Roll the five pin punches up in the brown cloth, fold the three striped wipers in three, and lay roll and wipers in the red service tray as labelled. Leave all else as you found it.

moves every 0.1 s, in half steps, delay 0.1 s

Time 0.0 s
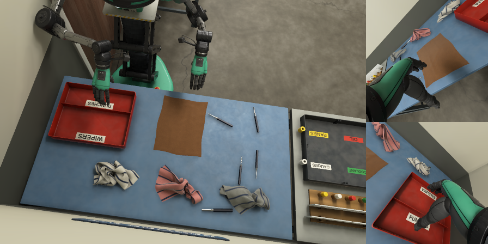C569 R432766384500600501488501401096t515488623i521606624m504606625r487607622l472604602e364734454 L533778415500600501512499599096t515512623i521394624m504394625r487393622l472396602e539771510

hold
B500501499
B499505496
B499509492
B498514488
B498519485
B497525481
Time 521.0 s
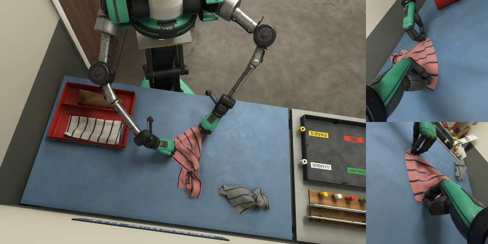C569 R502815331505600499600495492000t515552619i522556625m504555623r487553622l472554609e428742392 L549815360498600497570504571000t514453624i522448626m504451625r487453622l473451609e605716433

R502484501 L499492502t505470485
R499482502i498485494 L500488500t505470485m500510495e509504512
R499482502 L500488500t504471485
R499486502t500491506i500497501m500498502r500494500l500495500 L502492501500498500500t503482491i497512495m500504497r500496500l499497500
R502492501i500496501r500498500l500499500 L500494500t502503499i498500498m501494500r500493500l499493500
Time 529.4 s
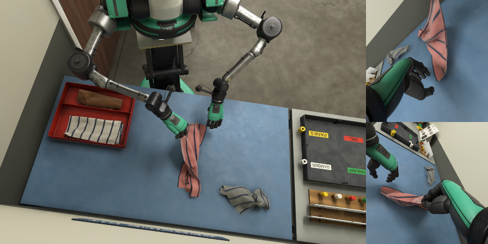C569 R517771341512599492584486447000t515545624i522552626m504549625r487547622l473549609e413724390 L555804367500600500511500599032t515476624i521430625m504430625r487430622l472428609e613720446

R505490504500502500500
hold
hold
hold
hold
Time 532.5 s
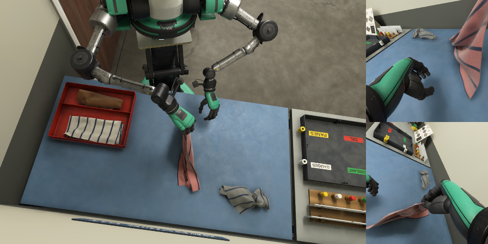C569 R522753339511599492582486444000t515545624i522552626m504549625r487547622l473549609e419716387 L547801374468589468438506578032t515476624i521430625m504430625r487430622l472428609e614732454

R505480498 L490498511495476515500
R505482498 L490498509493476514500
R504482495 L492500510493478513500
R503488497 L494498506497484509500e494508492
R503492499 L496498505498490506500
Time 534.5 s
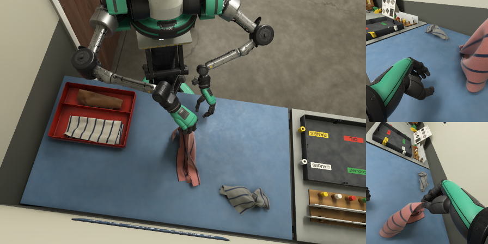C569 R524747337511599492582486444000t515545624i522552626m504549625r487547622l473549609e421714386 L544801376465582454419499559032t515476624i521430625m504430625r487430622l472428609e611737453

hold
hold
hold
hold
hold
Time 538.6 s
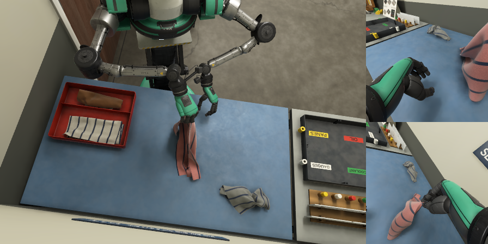C569 R525747347507599488548486413000t515545624i522552626m504549625r487547622l473549609e425711385 L547800378466582454419500559035t514478624i521428625m503428625r487428622l472425609e613735456

R503498522500528500500 L507498505t500501500i500499500m501499500l500499500
R505498523500528500500 L507498505t500501500
R505498523500528500500 L507496505t500501500i500499500m500499500r500499500
R505498523499528502500 L507496505
R503500522499528502500e535490497 L507498505t500501500m500499500l500499500
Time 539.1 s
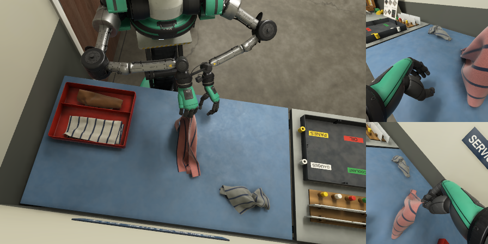C569 R526747353504599486524486404000t515545624i522552626m504549625r487547622l473549609e432710384 L549799380466582454419500559037t515479624i521427625m504427625r487427621l472425609e614734458

R503500522500530500500e537490498 L507498505
R503498522500530500500 L505498504t500501500r500499500
R503500522502528501500 L505498504
R504498518502524501500 L506496502
R503500516500518500500e529492502 L506498502
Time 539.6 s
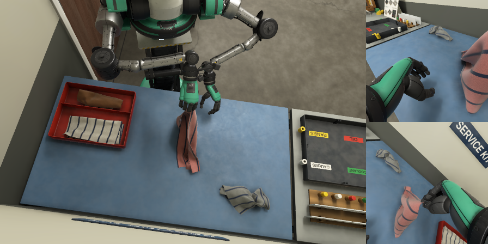C569 R526746359500599486499486401000t515545624i522552626m504549625r487547622l473549609e441709384 L551799381466582454419500559039t515480624i521426625m504426625r487425621l472424609e615733460

R500500511500512500500e516486502 L504498501
R501498504500506500500
hold
hold
hold
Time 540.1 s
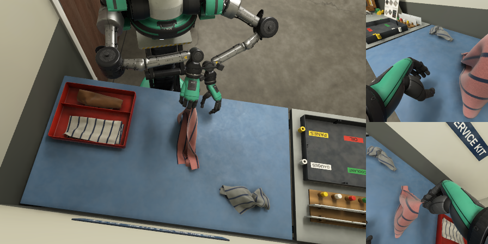C569 R527746361498599486489486402000t515545624i522552626m504549625r487547622l473549609e445707384 L552798381466582454419500559039t515480624i521426625m504426625r487425621l472424609e616733461

hold
hold
hold
hold
hold
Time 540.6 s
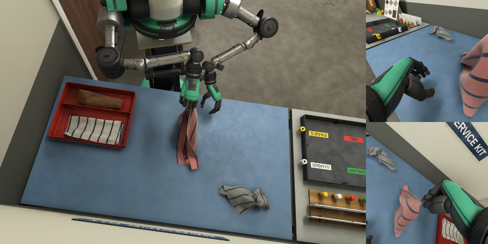C569 R527746361498599486489486402000t515545624i522552626m504549625r487547622l473549609e445707384 L552798381466582454419500559039t515480624i521426625m504426625r487425621l472424609e616733461

hold
hold
hold
hold
hold
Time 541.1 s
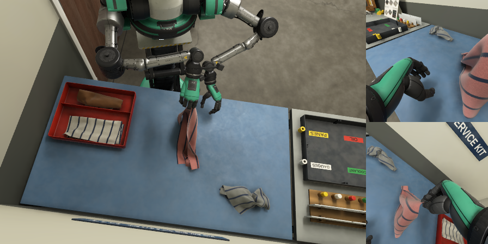C569 R527746361498599486489486402000t515545624i522552626m504549625r487547622l473549609e445707384 L552798381466582454419500559039t515480624i521426625m504426625r487425621l472424609e616733461

hold
hold
hold
hold
hold
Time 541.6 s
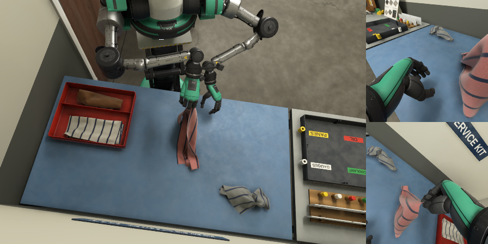C569 R527746361498599486489486402000t515545624i522552626m504549625r487547622l473549609e445707384 L552798381466582454419500559039t515480624i521426625m504426625r487425621l472424609e616733461

hold
hold
hold
R503504499500496500500
R508508494500492500500
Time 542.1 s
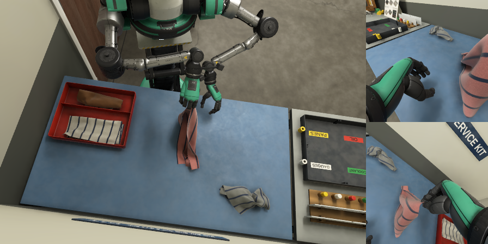C569 R527746361498599486489486402000t515545624i522552626m504549625r487547622l473549609e445707384 L552798381466582454419500559039t515480624i521426625m504426625r487425621l472424609e616733461

R517514489497482501500
R522518485496474501500
R526522481496470499500
R527524482496468499500
R528526480496468499500
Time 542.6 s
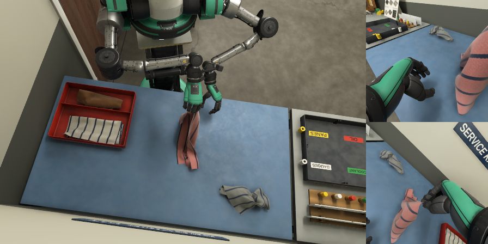C569 R531750358501599484506484401000t514545624i522552626m504549625r487547622l473549609e444709384 L552798381466582454419500559039t515480624i521426625m504426625r487425621l472424609e616733461

R528528480496468499500
R529530478496470499500e494510500
R531532477496470499500e496510501
R532534475497470497500e500514500
R535534474497470497500 L499500502
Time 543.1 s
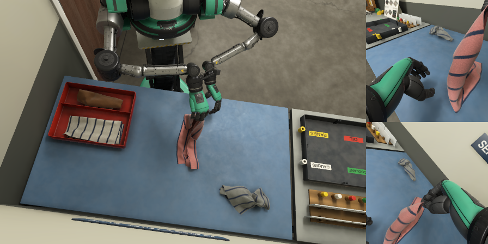C569 R539758353506598482533481407000t514545624i522551626m504549625r487547622l473549609e442712384 L552798381466582454419500559039t515480624i521426625m504426625r487425621l472424609e616733461

R535536474495472496500
R533534473495472496500
R530536475497470497500
R527534471497470497500
R521534471497470497500
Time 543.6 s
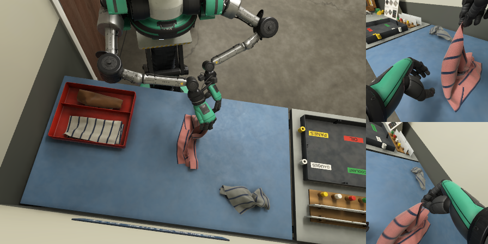C569 R549768345513597482558478421000t514546624i522551626m504549625r487547622l473549609e444718384 L552798381466582454419500559039t515480624i521426625m504426625r487425621l472424609e616733461

R514534471495472496500
R506532470495474496500
R500530468495478496500e497506501
R494530464498482495500
R490530461498484495500
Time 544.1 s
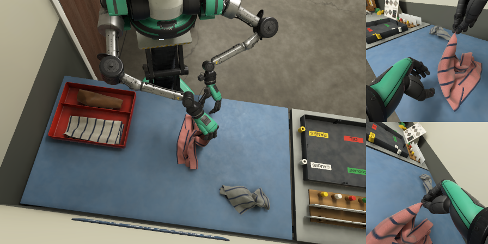C569 R552776338519596482572474436000t514546624i522551626m504549625r487547622l473549609e444721385 L552798381466582454419500559039t515480624i521426625m504426625r487425621l472424609e616733461

R487534457498486495500
R488532456496488494500
R486530455496488494500
R487526453496486494500
R486522450496486494500
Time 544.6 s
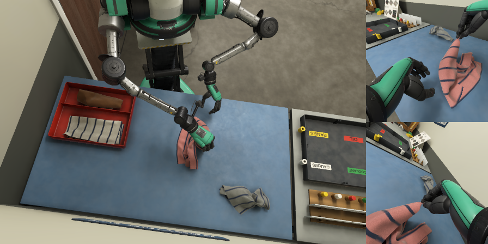C569 R549785328526595483579469447000t514546624i522551626m504549625r487547622l473549609e445723385 L551798381466582454419500559039t515480624i521426625m504426625r487425621l472424609e616733461

R485520452496488494500
R483516458496488494500
R482512462496486494500
R480508466496490494500
R478506471
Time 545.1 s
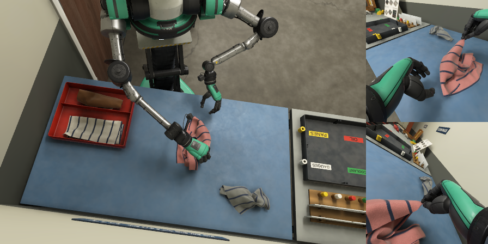C569 R546789316533593483582463457000t513546624i522550626m504549625r487547622l473549609e450733388 L551798381466582454419500559039t515480624i521426625m504426625r487425621l472424609e616733461

R473504474497498497500
R467504474497498497500
R460504475498498495500
R457502477498498495500
R451502477497498497500
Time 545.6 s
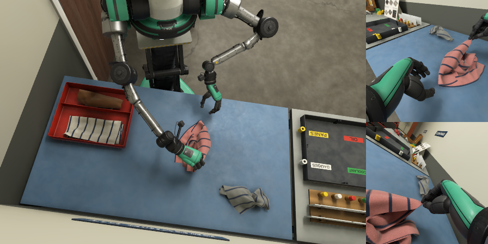C569 R539790308537591482582459460000t513546624i522550626m504549625r487547622l473549609e452737390 L552798381466582454419500559039t515480624i521426625m504426625r487425621l472424609e616733461

R448500480497498497500
R445500483498498495500
R442500484
R442500484499500497500
R445500487499498497500
